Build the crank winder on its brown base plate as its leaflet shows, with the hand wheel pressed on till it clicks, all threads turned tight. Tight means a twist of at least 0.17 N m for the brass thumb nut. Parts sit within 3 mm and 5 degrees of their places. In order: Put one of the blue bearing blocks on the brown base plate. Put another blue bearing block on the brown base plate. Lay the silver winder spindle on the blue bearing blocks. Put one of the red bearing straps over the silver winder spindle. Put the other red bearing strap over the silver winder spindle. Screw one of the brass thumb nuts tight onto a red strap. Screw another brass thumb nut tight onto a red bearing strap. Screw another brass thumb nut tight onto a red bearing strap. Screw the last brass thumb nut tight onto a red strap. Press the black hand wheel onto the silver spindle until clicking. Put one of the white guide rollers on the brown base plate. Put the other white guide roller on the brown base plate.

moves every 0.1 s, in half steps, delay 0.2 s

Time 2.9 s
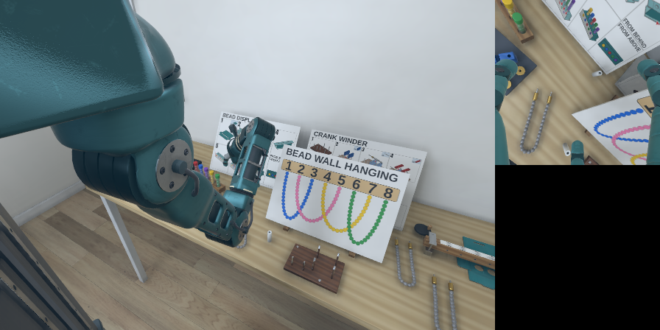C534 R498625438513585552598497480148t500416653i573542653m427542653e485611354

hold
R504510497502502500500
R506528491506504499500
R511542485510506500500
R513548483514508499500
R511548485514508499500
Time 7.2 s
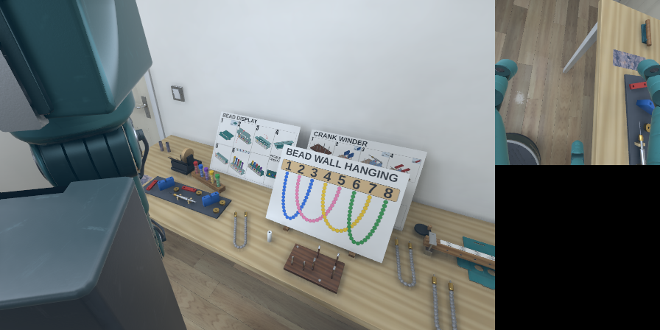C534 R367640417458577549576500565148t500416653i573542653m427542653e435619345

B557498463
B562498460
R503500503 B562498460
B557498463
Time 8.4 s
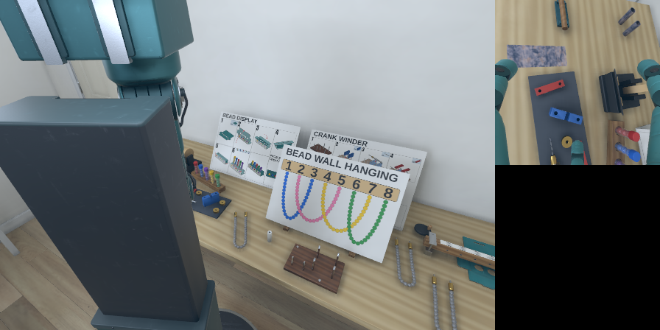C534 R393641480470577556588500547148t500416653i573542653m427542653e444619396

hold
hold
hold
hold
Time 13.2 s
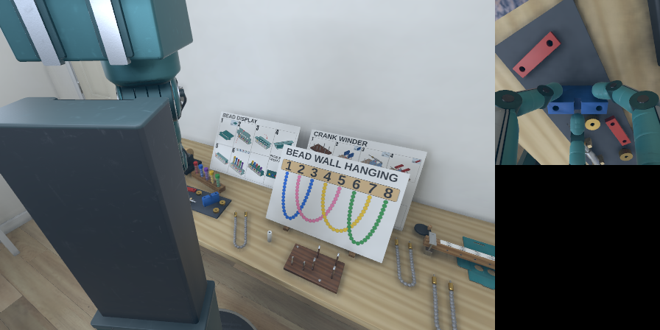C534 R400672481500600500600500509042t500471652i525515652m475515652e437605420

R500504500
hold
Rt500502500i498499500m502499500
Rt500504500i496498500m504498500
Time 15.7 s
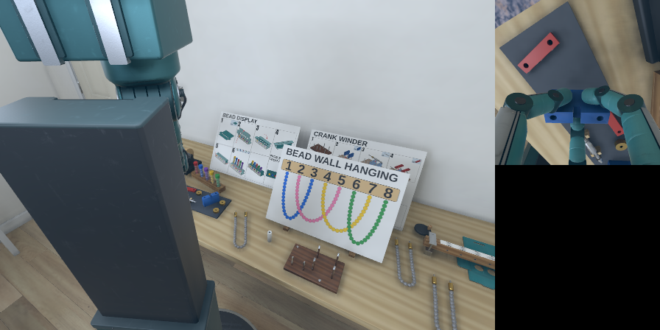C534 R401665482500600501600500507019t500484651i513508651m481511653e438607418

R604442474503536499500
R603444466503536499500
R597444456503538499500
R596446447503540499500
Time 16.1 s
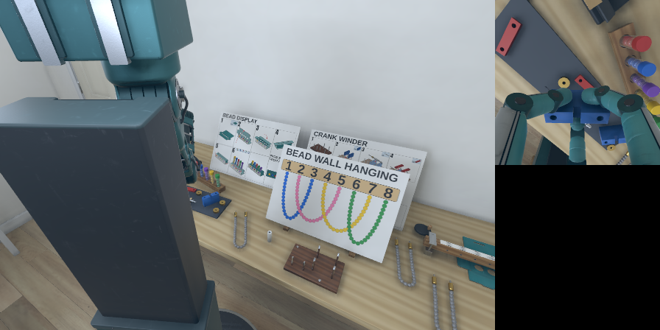C534 R419651479500600503599501486019t500484651i513507651m481511653e447612411

R596448443503542499500
R597448446503544499500
R599448450504550500500
R600450455506554502500
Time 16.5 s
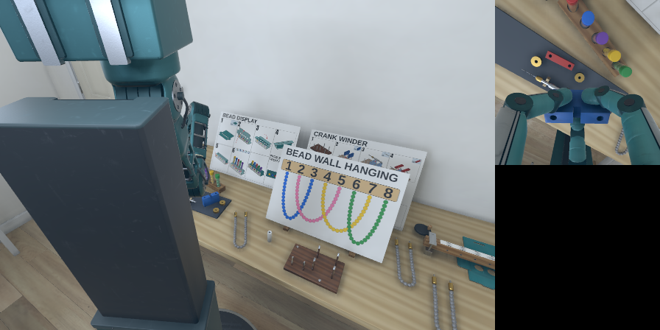C534 R442637468501600507590502457019t500484651i513507651m481511653e454617402

R604452460507558504500
R606452464507560504500
R609458463507560504500
R610464462508562505500
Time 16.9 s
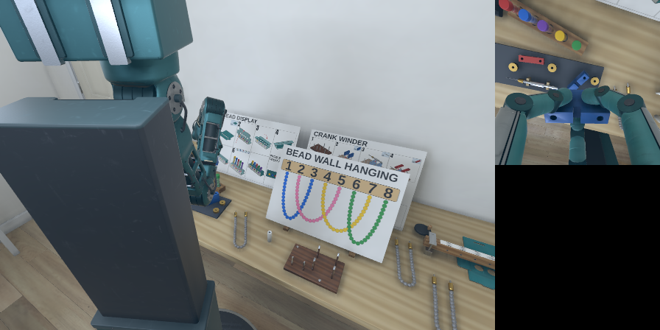C534 R462627459502599511567507427019t500484651i513507651m481511653e460619396

R609474453506562506500
R603484443502562508500
R600496433498562511500
R594508427495562511500
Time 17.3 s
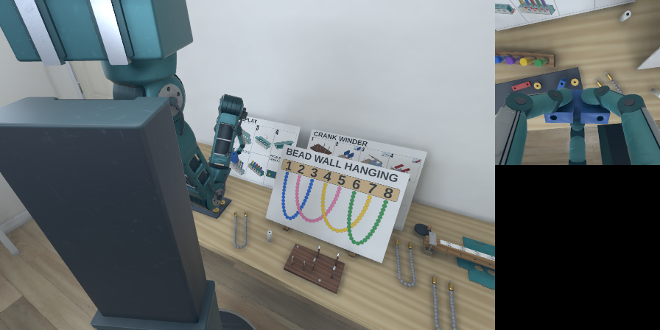C534 R485619450503599516529514406019t500484651i513507651m481511653e467619393

R589520421492560512500
R586528418491558513500
R586534418491556513500
R587534420494552510500
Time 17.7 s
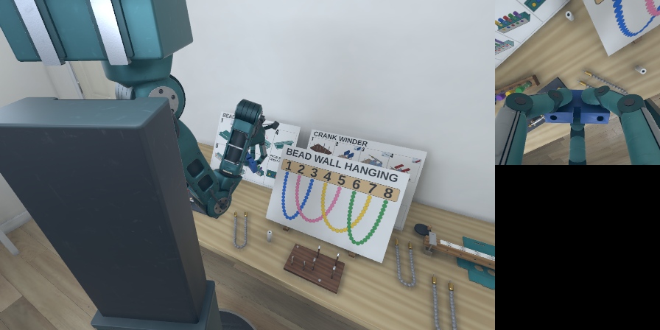C534 R504620435500599513485513402019t500484651i513507651m481511653e472619386

R587536420494546506500
R587538420493542503500
R585540419494538498500
R583540415495534497500
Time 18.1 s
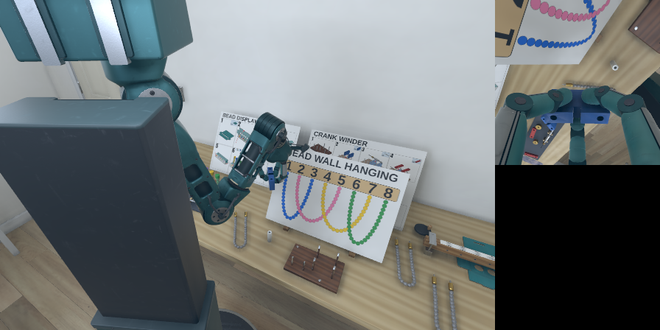C534 R522627418496599510450506414019t500484651i513507651m481511653e474620379

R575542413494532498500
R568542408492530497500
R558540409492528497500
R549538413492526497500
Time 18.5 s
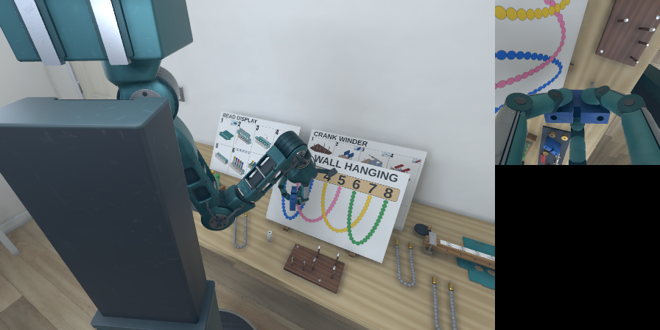C534 R538635400498600507430504429019t500484651i513507651m481511653e476620374

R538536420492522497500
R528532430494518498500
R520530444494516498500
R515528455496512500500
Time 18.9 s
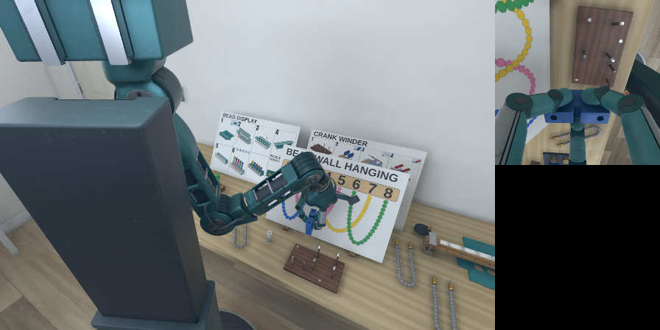C534 R548642384499600503419501442019t500484651i513507651m481511653e477619370

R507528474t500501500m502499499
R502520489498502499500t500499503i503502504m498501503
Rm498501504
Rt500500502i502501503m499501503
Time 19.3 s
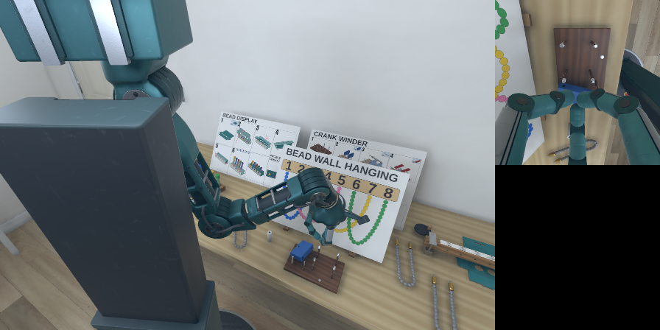C534 R551648373499600500413500450005t500487649i507504648m491505649e477619368

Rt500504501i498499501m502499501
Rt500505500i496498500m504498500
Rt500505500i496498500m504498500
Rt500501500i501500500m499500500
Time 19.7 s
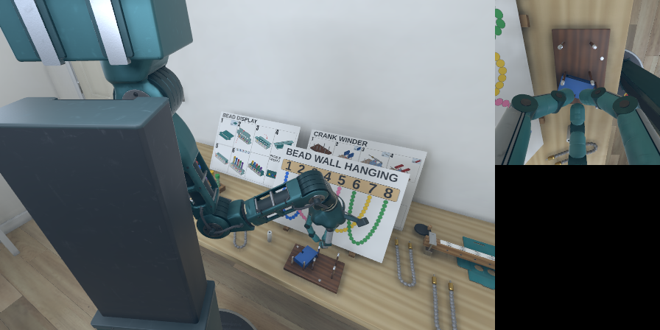C534 R551650372500600500413500451008t500487652i510506652m489506652e476620368

R493504503505504496500t500492500i508504500m493504500
R484508506513510491500t500486500i513507500m488507500
R478510508515512488500t500483500i516509500m485509500
R477510506515510488500t500482500i517510500m484509500
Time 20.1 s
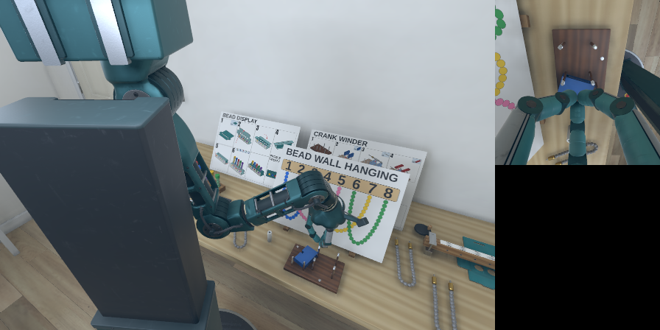C534 R551650372500600500413500451003t500490653i508505653m491505653e475620368

R478512508516510486500t500482500i517510500m483510500
R478514508517514485500t500482500i517510500m483510500
R477514509517514485500t500483500i516509500m484509500
R480510509516514486500
